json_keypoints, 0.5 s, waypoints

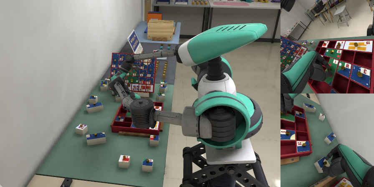R 568 -439 52, -1 1 -100, 69 73 0, 10, tips 15 29 124, 15 65 125, 7 43 74, -10 40 66, -22 39 60. L 432 -220 58, 3 1 -100, 66 75 2, 1, tips 15 -34 125, 16 -57 126, 7 -44 68, -10 -41 60, -22 -40 54. Base. Camera 214 1015 826, 13 -88 -46, -99 -15 0
{"right": {"points": [568.7, -439.8, 172.0, 557.4, -449.9, 52.0, 578.1, -427.9, 52.0], "thumb": [14.6, 28.7, 124.3], "index": [15.1, 64.7, 125.5], "middle": [6.5, 43.2, 74.1], "ring": [-10.0, 40.1, 65.8], "little": [-21.7, 39.2, 59.7]}, "left": {"points": [428.7, -221.3, 177.6, 439.1, -212.4, 57.9, 425.0, -228.4, 57.4], "thumb": [15.1, -33.9, 124.9], "index": [15.9, -56.7, 125.9], "middle": [6.7, -43.8, 67.6], "ring": [-9.5, -41.0, 60.5], "little": [-21.5, -40.4, 54.4]}, "base": [0.0, 0.0, 0.000]}

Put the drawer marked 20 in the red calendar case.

{"right": {"points": [569.0, -439.4, 169.1, 558.2, -448.8, 49.1, 578.0, -428.0, 49.1], "thumb": [14.6, 30.3, 124.3], "index": [15.1, 62.6, 125.5], "middle": [5.7, 43.3, 74.1], "ring": [-9.9, 40.0, 65.8], "little": [-21.5, 39.3, 59.7]}, "left": {"points": [430.7, -224.1, 173.8, 439.7, -213.9, 54.2, 426.1, -229.3, 53.6], "thumb": [15.7, -40.4, 123.3], "index": [16.9, -51.2, 124.3], "middle": [6.6, -43.7, 68.3], "ring": [-9.6, -40.6, 60.7], "little": [-21.4, -40.4, 54.3]}, "base": [0.1, -0.1, 0.000]}
